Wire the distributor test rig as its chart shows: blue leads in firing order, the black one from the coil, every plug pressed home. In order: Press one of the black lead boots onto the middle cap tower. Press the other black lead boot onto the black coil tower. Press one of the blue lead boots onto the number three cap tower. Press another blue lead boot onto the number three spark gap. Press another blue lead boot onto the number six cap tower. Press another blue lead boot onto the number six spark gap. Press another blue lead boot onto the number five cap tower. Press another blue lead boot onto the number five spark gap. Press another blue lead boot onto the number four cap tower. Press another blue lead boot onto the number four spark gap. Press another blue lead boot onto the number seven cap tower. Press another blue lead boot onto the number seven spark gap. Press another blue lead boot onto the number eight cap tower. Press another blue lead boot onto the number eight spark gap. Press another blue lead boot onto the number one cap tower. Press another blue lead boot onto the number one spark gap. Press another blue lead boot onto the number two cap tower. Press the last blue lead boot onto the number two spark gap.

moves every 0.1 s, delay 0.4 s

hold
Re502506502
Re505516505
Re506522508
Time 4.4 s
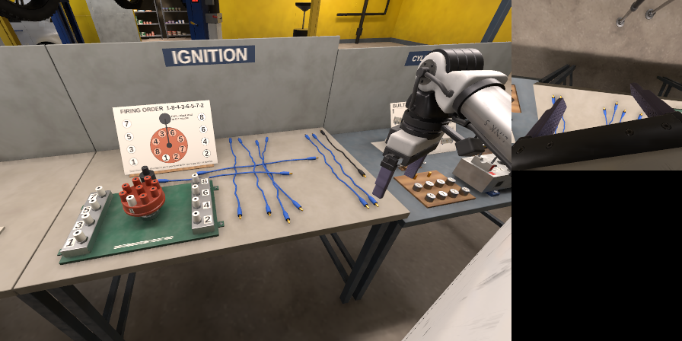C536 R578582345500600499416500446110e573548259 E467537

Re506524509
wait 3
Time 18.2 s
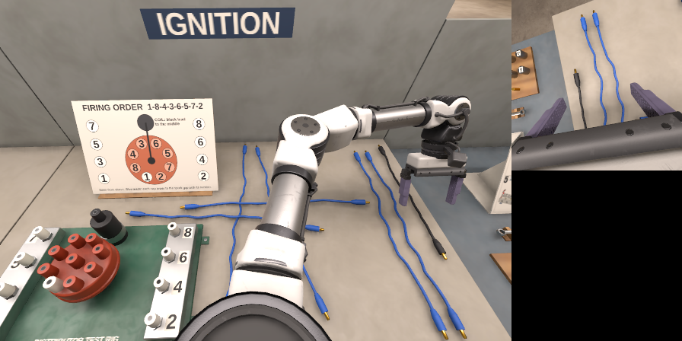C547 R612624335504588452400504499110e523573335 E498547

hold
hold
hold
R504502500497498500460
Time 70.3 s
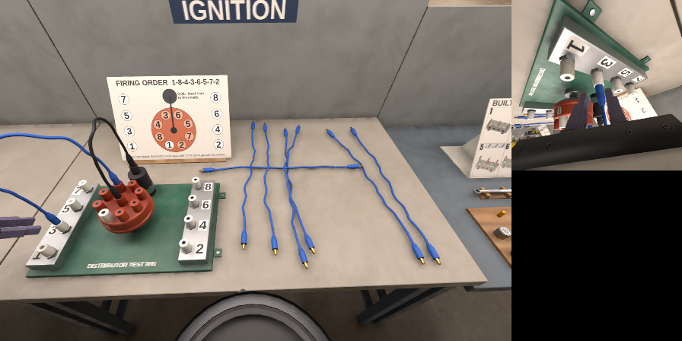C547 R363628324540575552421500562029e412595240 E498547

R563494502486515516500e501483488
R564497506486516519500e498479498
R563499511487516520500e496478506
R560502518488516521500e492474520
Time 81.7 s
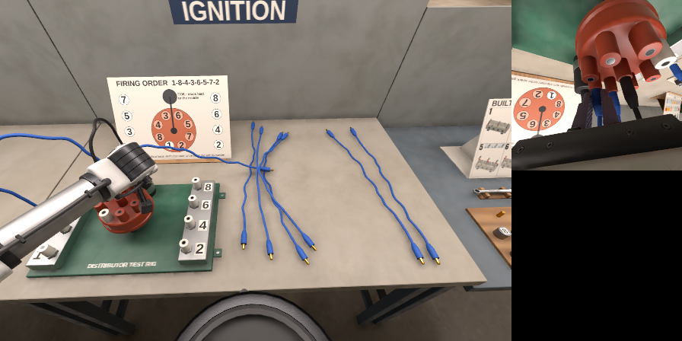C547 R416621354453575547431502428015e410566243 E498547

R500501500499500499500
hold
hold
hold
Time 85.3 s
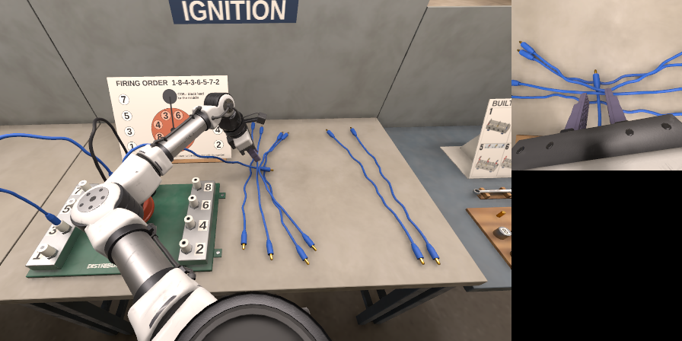C547 R503636394544589511523500403028e434591308 E498547

R489520499497503511500
R489524499497503512500
R494526500498502511500
R499526501498501509500e509498509
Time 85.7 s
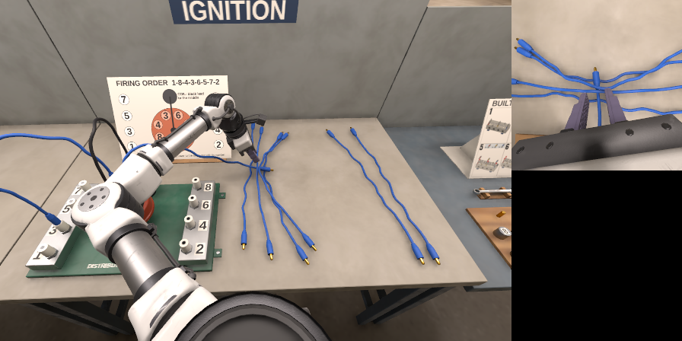C547 R502638394540591510522500403028e434591308 E498547

R508521502499500507500
R515515503499500505500
R522510504499500504500
R523507505499500505500
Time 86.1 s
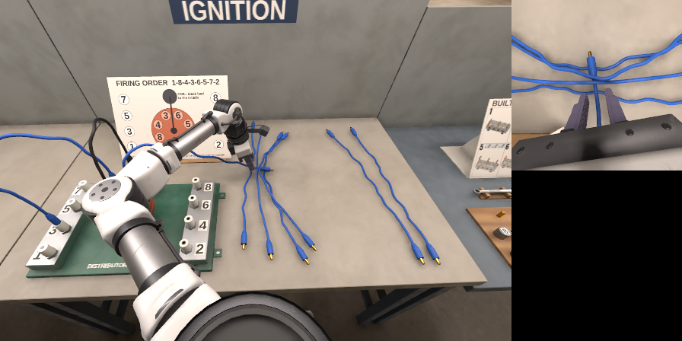C547 R499648393526596505519500402028e437590312 E498547

R524506505499500507500
R524505505499500508500
R524505505499500508500e526493518
R523505505499500507500e526492517
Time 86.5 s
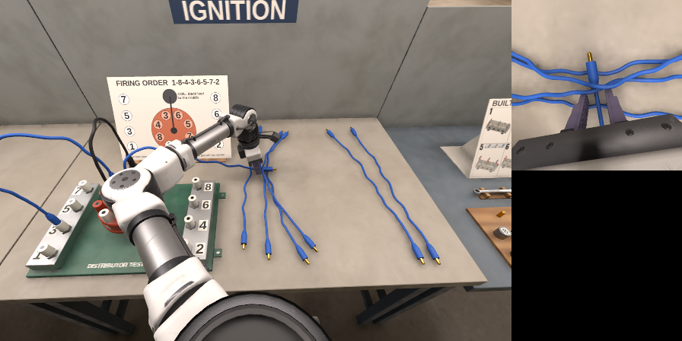C547 R505654395519598503519500402029e443590317 E498547

R521504504499500506500
R519504503499500505500
R516503503
R512503502500500501500
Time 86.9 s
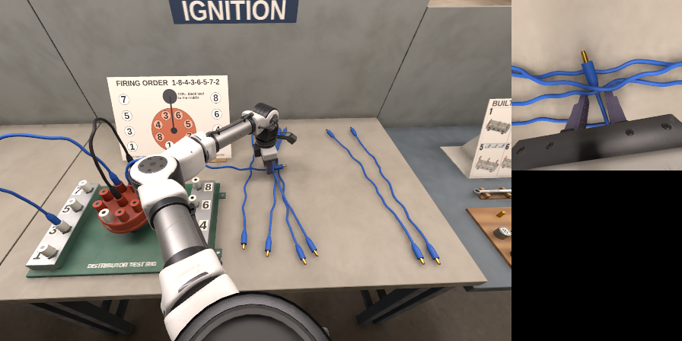C547 R515656397507600501519500402028e453588324 E498547

R504499501501500498500
R496494499501500494500
R488488498502500488500
R481483497503500485500
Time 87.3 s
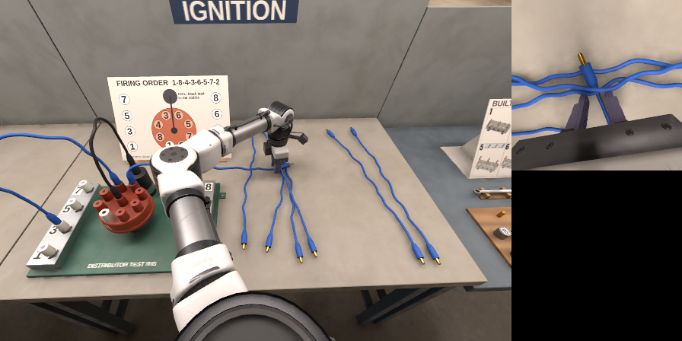C547 R521656398501600500519500402028e462586329 E498547

R478479496504500483500
R478479495503500484500e465506474
R481482496503500486500e473504479
R485486497502500489500e480506482
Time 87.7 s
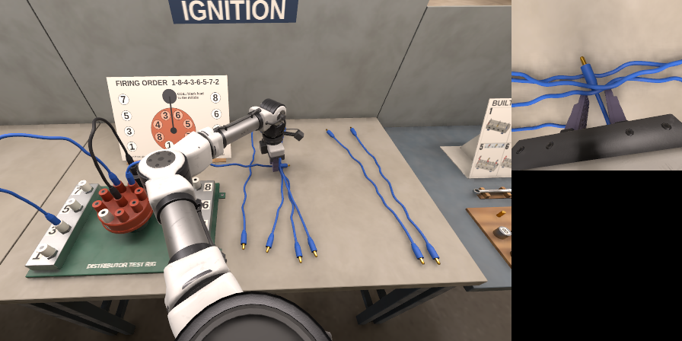C547 R518652397512599502519500402029e457586326 E498547

R490491498501500493500
R494495499501500496500
R497498500500500498500
R499499500
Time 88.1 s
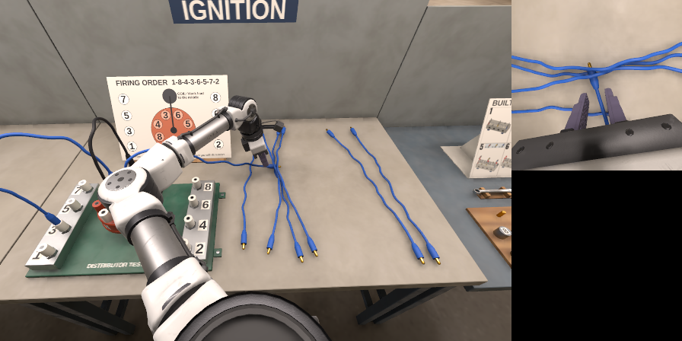C547 R510644396532594507519501402028e443589317 E498547

hold
hold
hold
R502505500501499498500
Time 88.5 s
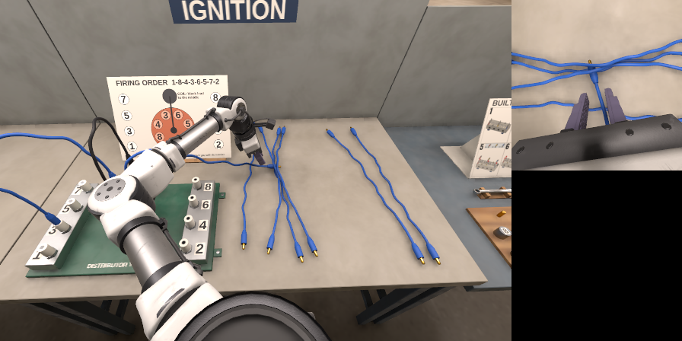C547 R508642395538592507519500402028e439591313 E498547

R504511500501497495500
R505516501501495494500
R506517502502494493500
R508518502502495493500
R509517502502496494500
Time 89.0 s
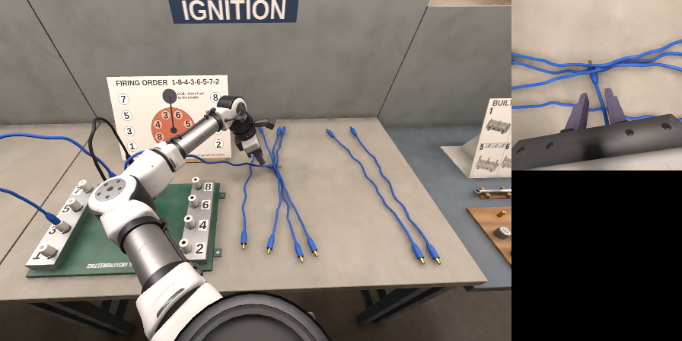C547 R508642395539592508520500402028e439591313 E498547

R512514503
R514511504e507503505
R515506504
R513502504
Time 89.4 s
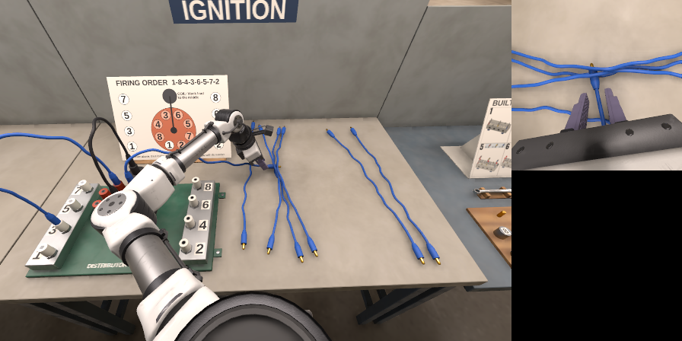C547 R511649396547588513527500404028e438599310 E498547

R510500504
R508499503
R506499502
R504499501
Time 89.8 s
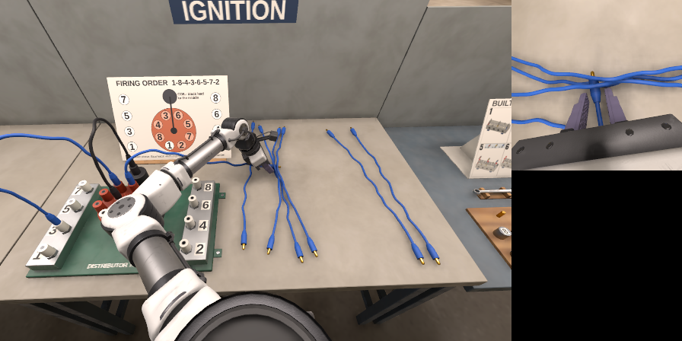C547 R516654397549586514529500404028e441602311 E498547

hold
hold
R500500500500499500472
hold
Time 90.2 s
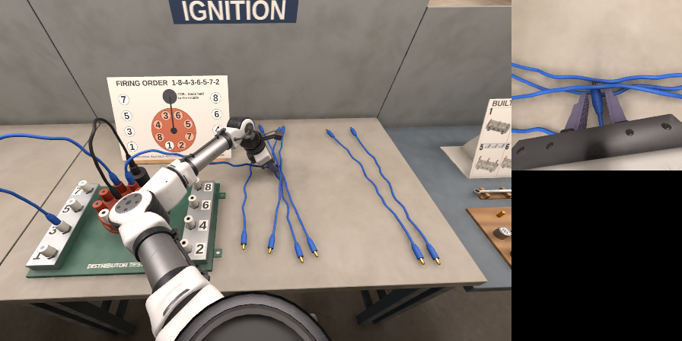C547 R520654398549586515529500404029e443602313 E498547

R500500500500500500500
hold
hold
hold
